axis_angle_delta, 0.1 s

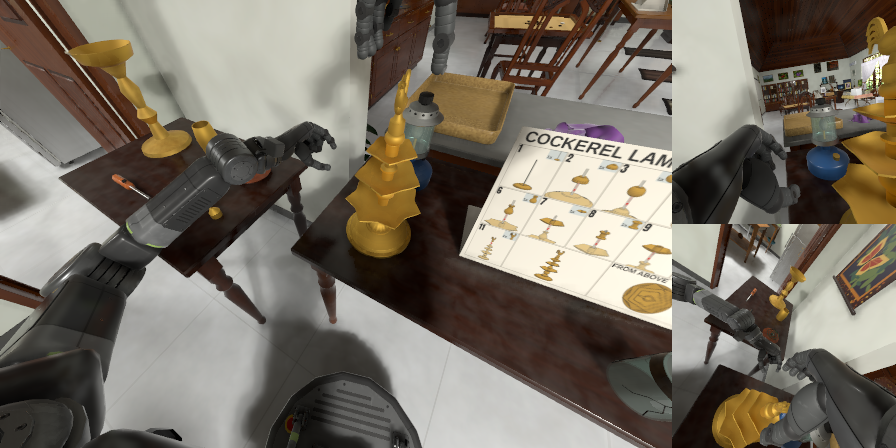R 500 16 418, 0 -1 -100, 51 86 -1, 85, tips 15 -4 125, 21 97 125, 4 97 125, -12 97 122, -27 98 106. L 621 144 182, 34 -61 -71, -86 9 -50, 24, tips 15 -19 125, 15 -74 126, 6 -43 74, -10 -41 66, -21 -39 59. Base. Camera 169 19 501, 61 16 -78, 21 -98 -4

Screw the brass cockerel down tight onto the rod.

right position: -5.6 1.7 -0.6; rotation: 0.12 0.99 0.07 0.1; gripper: 8.6; thumb: 0.0 0.0 0.0; index: 0.0 0.0 0.0; middle: 0.0 0.1 0.0; ring: 0.0 0.0 0.0; little: 0.0 0.1 0.0
left position: 0.0 0.0 0.1; gripper: 2.4; thumb: 0.0 0.0 0.0; index: 0.0 0.1 0.0; middle: 0.0 -0.1 -0.1; ring: 0.0 0.0 0.0; little: 0.0 0.0 -0.1
base: 0.0 0.0 0.0
